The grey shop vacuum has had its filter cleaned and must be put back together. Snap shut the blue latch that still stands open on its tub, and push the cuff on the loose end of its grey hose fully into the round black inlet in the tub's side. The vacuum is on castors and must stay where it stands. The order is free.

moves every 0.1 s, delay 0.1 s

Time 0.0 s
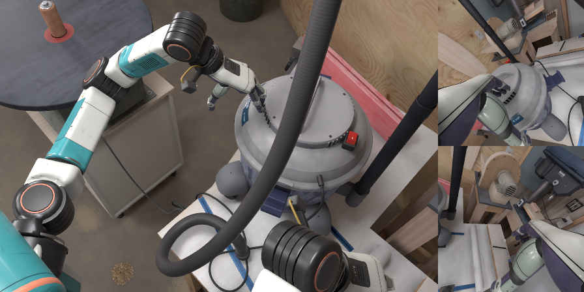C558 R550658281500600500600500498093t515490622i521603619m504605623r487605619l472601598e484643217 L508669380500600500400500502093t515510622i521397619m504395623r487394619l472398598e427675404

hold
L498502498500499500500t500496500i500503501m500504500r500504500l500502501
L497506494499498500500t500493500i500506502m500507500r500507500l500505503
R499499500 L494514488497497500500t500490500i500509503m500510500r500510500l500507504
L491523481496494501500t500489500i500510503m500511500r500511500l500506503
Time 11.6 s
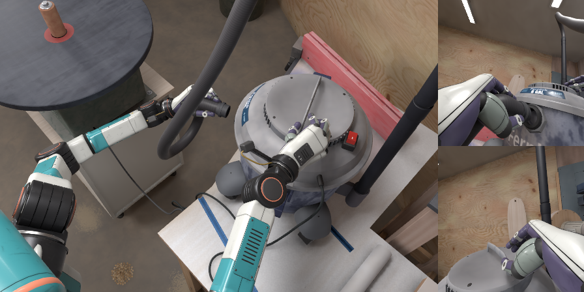C558 R548674372517549586582444516020t515530622i521565623m504565623r488564620l472568608e486675254 L494719420591503458468571437028t518479622i522433623m500439624r488451620l472449606e379735379

R500504505t499500500m500495500r500494500l500501500 L506499496499500498500e505501501
R500502502t499499500m500495500r500494500l500498500 L507500496
Ri500502500m500495500r500494500l500493500 L508500496
Rm500495500r500495500l500501500 L507500496
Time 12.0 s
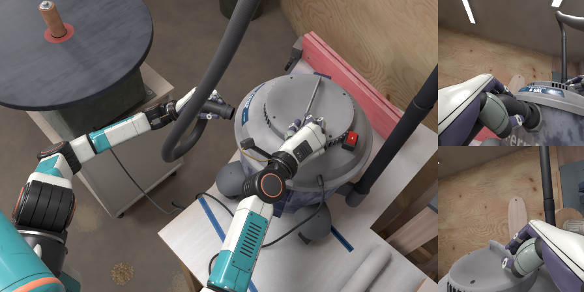C558 R548676375517549586582444516013t516532622i521559622m504559623r488557620l472567608e484676257 L497719418591502459469571437028t518479622i522433623m500439624r488451620l472449606e380735380

Rm500495500l501500500 L506499496
Ri500504501m500495500l500497500 L507499496
Rt501517494i500495499m500497498r500503499l500492499 L507499497
Rt503527489i500489497m500496497 L507499497
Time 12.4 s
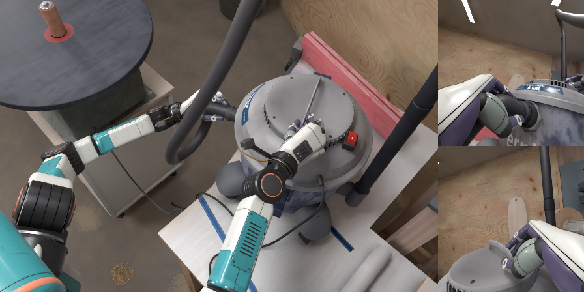C558 R548676375517549586582444516012t515531622i521562622m504553623r488552620l472564608e484676258 L501719417591502459469571437028t518479622i522433623m500439624r488451620l472449606e383736380

R499499500m500496497 L507499497
R494499502t502525488i499487496m501493496r500501500 L507499496
R489499504t502528485i499484494m501491495 L507499497
R484499507t501527484i499480493m501487493 L506499497499501498500
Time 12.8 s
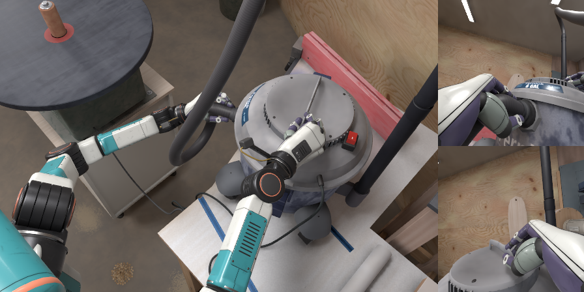C558 R548676375517549586582444515002t518541620i521560622m504554622r488555619l472557607e484676258 L504719415591502459469571436028t518479622i522433623m500439624r488451620l472449606e385736380

R480499509t502527481i499479492m501487493 L508499495
R481499510t503525480i499476490m503483490 L509500494m505522490
R483500510t504524480i500475489m506481490e499497503 L508500493
R486499511t505525481i500471488m505476489r500499500l500499500
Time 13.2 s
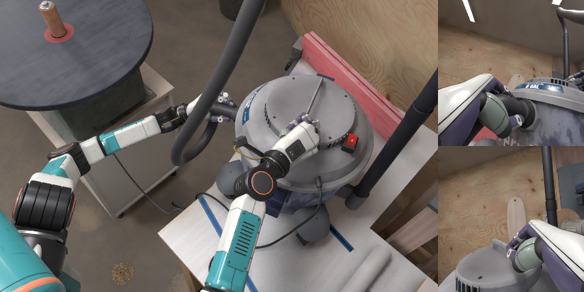C558 R545676375519549585582444513000t518554613i519561622m500561625r487555619l472557607e485678256 L505719416591501459470571436028t518479622i522433623m500439624r488451620l472449606e387737380

R488498511r500497500l500497500 L504499493
R495498506t505525480m506477490r500497500l500496500 L501499494
R501498504t504526479i497471487m504476489r500497500 L498500496
R504499502t503527478 L495500497
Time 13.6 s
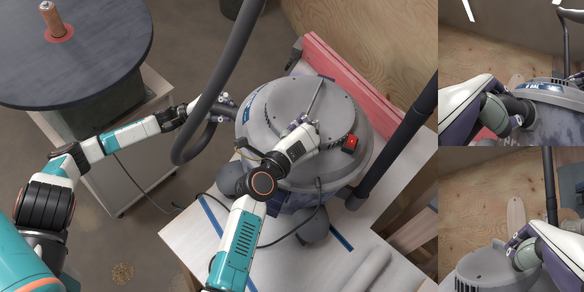C558 R546676375519549585582444514000t520554614i523560622m502559625r488553619l472554607e485677256 L505719416591502459469571436028t518479622i522433623m500439624r488451620l472449606e386736381

R506500500i497471487r500498500l500499500 L493500499
R505500499t502529477 L491500501
R504501499t502529476m502478489l500499500 L491500503t506444467
hold
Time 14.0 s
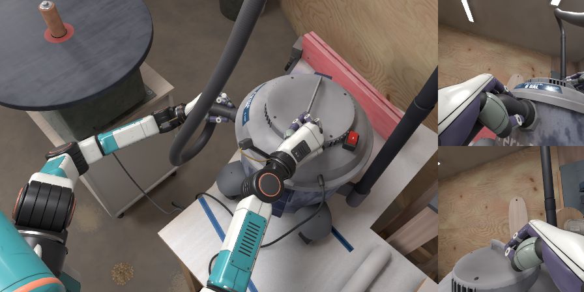C558 R547676376516548586581444516000t522552615i522559622m504556625r487550619l472553607e484676257 L504719415591502458469571437028t518479622i522433623m500439625r488451620l472449606e385736380

L494500503
Rt501530476r500499500
R505502495i498471487l500499500
R505502496
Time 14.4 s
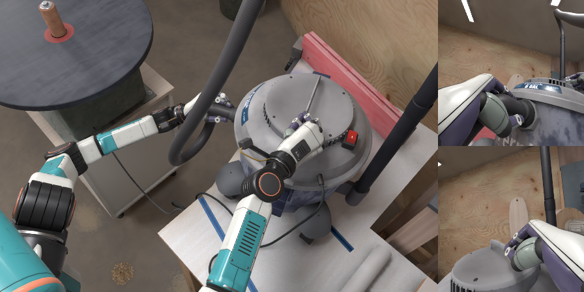C558 R547676376516548586581444516000t523552616i522559622m503554625r488550619l472552607e484676258 L503719415591502458469571437028t518478622i522433623m500439625r488451620l473449606e385736380

Rt501531475i498470486
Rm502481490r500499500
R503500497t500525482i498475490m502484491r500502501l500502500 L498499502
R500497497t495504498i499490497m501500498r500508501l499509501 L500499501
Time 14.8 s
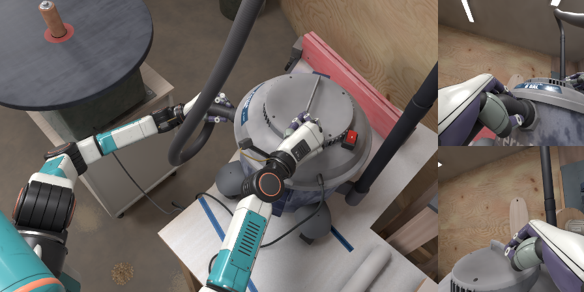C558 R547676376516548586581444517000t523552616i521559622m503554625r488549619l472551606e484676258 L503719415591502458469571437028t518478622i522433623m500439625r488451620l473449606e384736380

R499491494500501501500t493482505i499504500m500510499r500516501l500515502 L501500501
R498485489t492476506i499508501m500511500l500517501 L501499500
R495485481500500501500t493477505m500513499l501510500
R493492474500499502500t497488503m500506499r500506499l501507500
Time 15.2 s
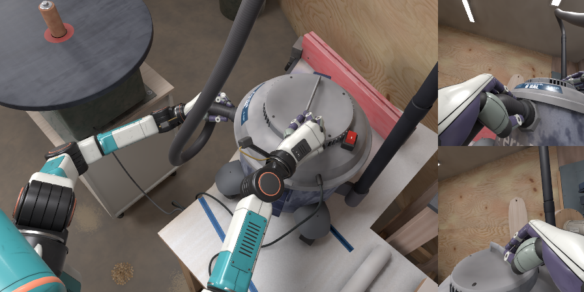C558 R547673374516548586582445516008t517540620i521562622m504562624r487562620l471565608e485673255 L503719416591502458469571436028t518478622i522433623m500439625r488451620l472449606e385736380

R489505468500497504500t499496501l501502500
R485521464500494507500m500499499
R483531463501493509500
R482534462502493509500l500501500
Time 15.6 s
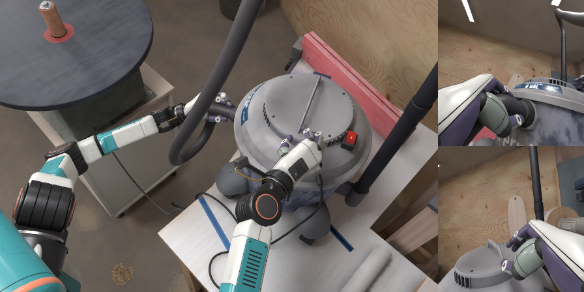C558 R542675361510549587584450519025t515528622i521568623m504568623r487568619l472571608e490674238 L504719416591502458469571436028t518478622i522433623m500439625r488451620l472449606e385736380

R480535463504494508500
R480536464506494506500e495554459 L499499499
R482538464509495505500e485575465
R484540464512497503500e473586471
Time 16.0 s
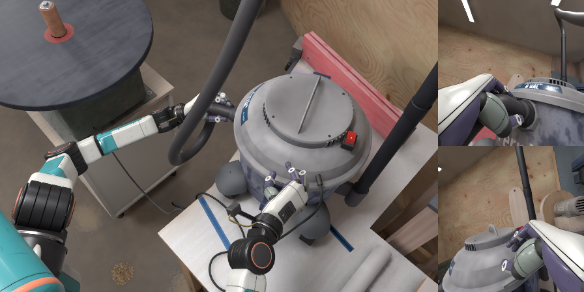C558 R533690345497544589588458524025t515528622i521568623m504568623r487568619l472571608e491691219 L503719416591502458469571436028t518478622i522433623m500439625r488451620l472449606e384736380

R484540465514499501500e462587478
R484541466516500500500e452582484
R487542472515500500500e452566491
R490542481512500500500e459547496
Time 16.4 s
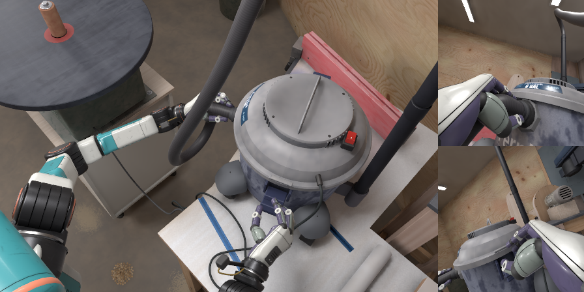C558 R527706330494526596588456518025t515528622i521568623m504568623r487568619l472571608e476727208 L503719416591502458469571436028t518478622i522433623m500439625r488451620l472449606e385736380

R494541492507500500500e473528501
R499539501503500500500
R504528511
R508513519
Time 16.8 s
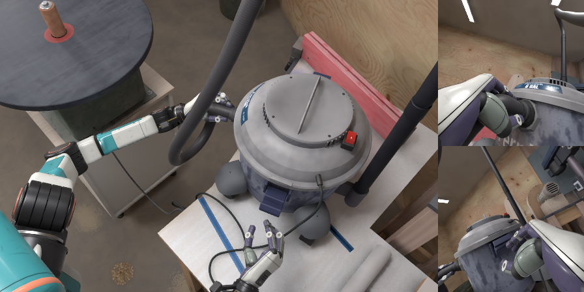C558 R524724325494514599588454512025t515528622i521568623m504568623r487568619l472571608e463741208 L503719416591502458469571436028t518478622i522433623m500439625r488451620l472449606e385736380

R508496520
R506485515
R505478510
R504476509
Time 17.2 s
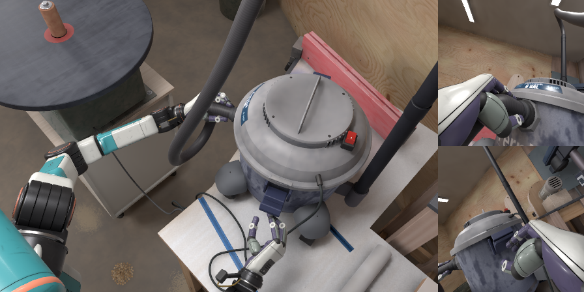C558 R527724333494514599588454512025t515528622i521567623m504568623r487568619l472571608e466740215 L503719416591502458469571436028t518478622i522433623m500439625r488451620l472449606e385736380

R504477510e504497513
R504480511i499501500e504498515
R504485510e504496513
R504488510e504495511
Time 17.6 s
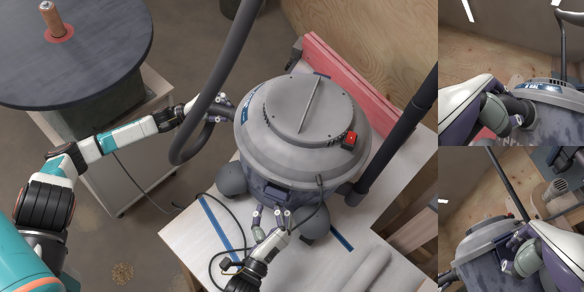C558 R529715338494514599588455512025t515528622i521567623m504568623r487568619l472571608e469738220 L503719416591502458469571436028t518478622i522433623m500439625r488451620l472449606e385736380

R503491508
R502494507i501501499
R502497504i501500500
R501497503i501502500
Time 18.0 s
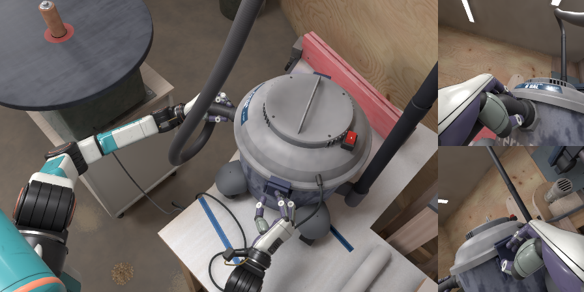C558 R531711341494514599588455512024t515528622i520566623m504568623r487568619l472571608e470736224 L503719416591502458469571436028t518478622i522433623m500439625r488451620l472449606e385736380

R500497502501500500500 L501499499
Ri501505501 L500500499
hold
Ri501505501
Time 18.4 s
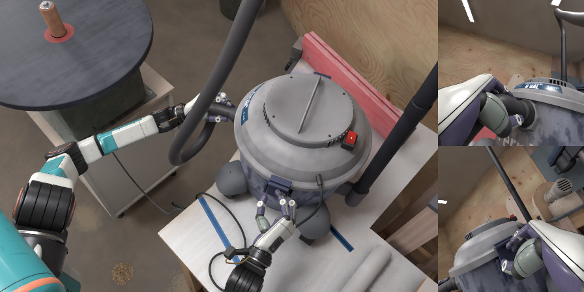C558 R532711342494514599588455512024t515528622i521565622m504568623r487568619l472571608e470735225 L503719416591502458469571436028t518478622i522433623m500439625r488451620l472449606e385736380

Ri501506501 L499500499500500499500
R498498498t500496500i501511501m500504501r500504500l500502500 Lt504451475i497533488m504516492r499494501l498495501
R498497493t500493499i501516500m500507500r500507500l500506499 L500500499t500475493i498508498m503497498r498479503l496481502
R497495484t500490500i501521500m500510500r500510500l500509499 Lt497509500i498483500m502482499r499464501l498466499
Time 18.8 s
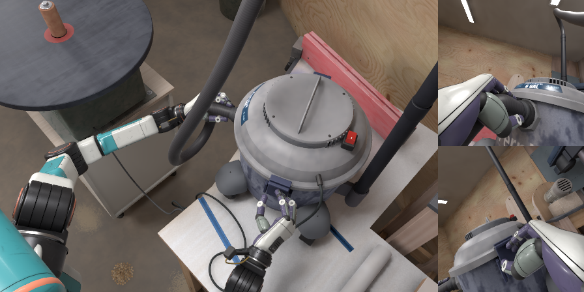C558 R531711341494514599588455512025t515527622i521566623m504568623r487569619l472572608e470736225 L503719416591502459470571437028t518478622i523433623m500439625r488450620l472448607e385736380

R497494475t500489500i501524499m500511500r500511500l500509498 Lt497517500i498478499m502474498l500470497
R496497469t500488500i500511499m500511500r500511500l500509498 Lt497520498i499477498m503476498r502483498
R495495467i499501500l500507498 Lt499514499i500489499m502486499r501490497l502491497
R496495469i499496501 L500501500t500504500m501496500l501495498
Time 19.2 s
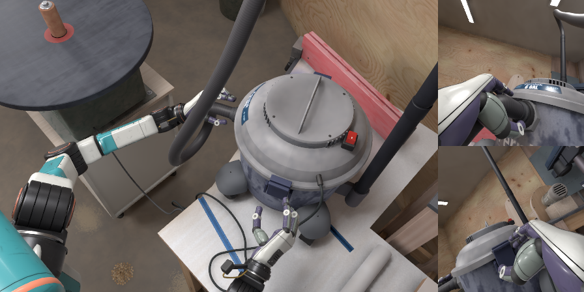C558 R530709332494514599588454511056t515515622i522589622m504581623r487581620l472582606e469737216 L503719416591502458470571437064t515492622i521412623m503414623r487415621l471414605e385736380

R497496473 L499501500i500501500r500496499
R498497481 L497501501t500498500
R498498488i500499500 L495501502
R499498495 L490500503
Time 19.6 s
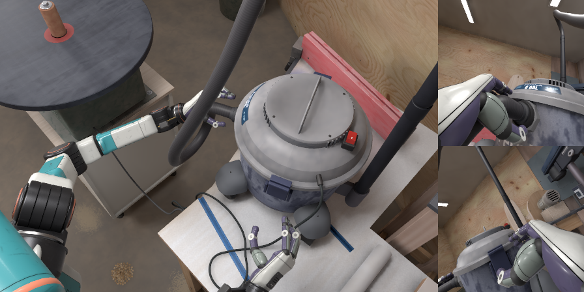C558 R529707320494514599588455511061t515510622i521586623m504585623r487585619l472587605e468736205 L502718416591502458470571437071t515496622i521410622m504410623r487409619l473409604e384736380

R500500498 L485498502e489500496
L479493501e484498495
R497499500 L471489501e477494494
R499498500 L466487501e473490494
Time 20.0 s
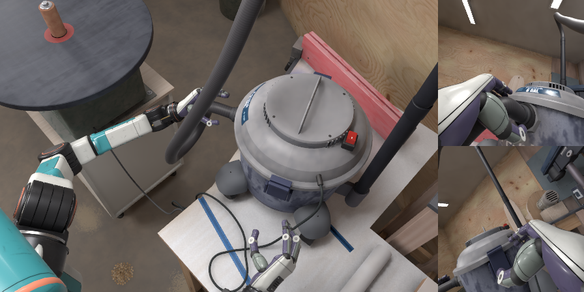C558 R528707319494514599588455512060t515510622i521585623m504585623r487585619l472587605e468736203 L496717417591501458470571436070t515495622i521410622m504410623r487409619l472409604e379735379

R501500500 L464487501e469486494
R501500499 L467487501e470481497
L470488501e472477500
L477491500e479480501
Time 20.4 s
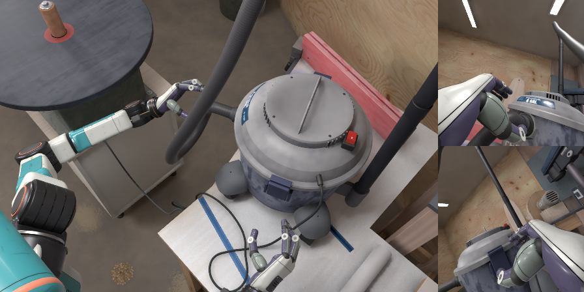C558 R528707319494514599588455512060t515510622i521585623m504585623r487585619l472587605e467735203 L481712417591501459470571436070t515495622i521410622m504410623r487409619l472409604e366729377

L484495501e486486500
L492497500
L497499500
R500500500
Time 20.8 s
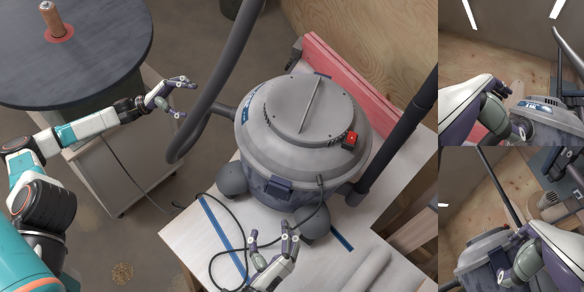C558 R528707319494514599588455512060t515510622i521585623m504585623r487585619l472587605e468736203 L474709417591501458470571436070t515495622i521410622m504410623r487409619l472409604e359722377

hold
hold
hold
hold
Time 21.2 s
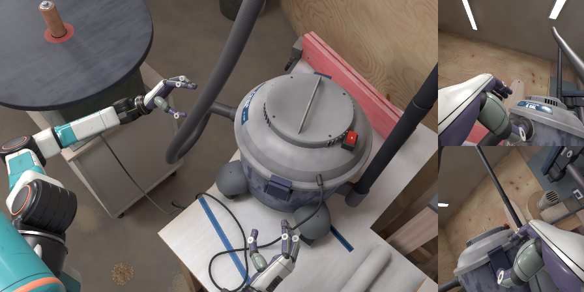C558 R528707319494514599588455512060t515510622i521585623m504585623r487585619l472587605e468736203 L474709417591501458470571436070t515495622i521410622m504410623r487409619l472409604e359722377

R500499500
hold
hold
